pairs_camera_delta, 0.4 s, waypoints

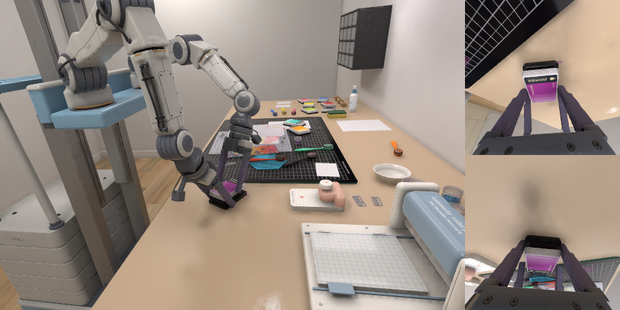R -34 127 738, 38 62 69, -77 -19 60, 71. L -13 88 754, -23 97 3, 77 20 -61, 67. Camera 420, -8 -92 -39

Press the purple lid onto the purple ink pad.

R: position x=+0 y=+0 z=+0 grip=-10 | L: position x=+1 y=+24 z=+8 rotation rx=-0.1 ry=+0.0 rz=+0.0 grip=-10
